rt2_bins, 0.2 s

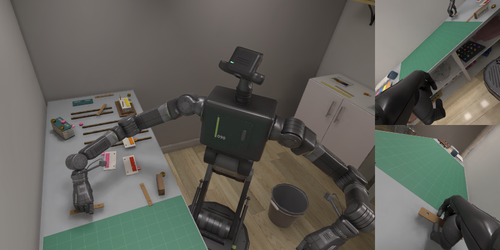R 463 -476 849, 1 1 -100, 69 72 2, 6, tips 18 31 107, 18 61 108, 6 43 68, -10 41 61, -21 40 55. L 329 380 966, -1 0 -100, -64 76 1, 13, tips 17 -27 106, 17 -67 108, 6 -43 74, -10 -40 66, -21 -39 60. Base. Camera 894 102 1811, -75 -28 -61, -39 92 6

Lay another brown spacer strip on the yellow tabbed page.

0 128 128 128 128 128 128 255 128 128 128 128 128 128 128 128 128 128 128 128 128 128 128 128 128 128 128 128 128 220 128 128 128 128 128 128 128 128 128 128 128 128 128 128 128 128 128 128
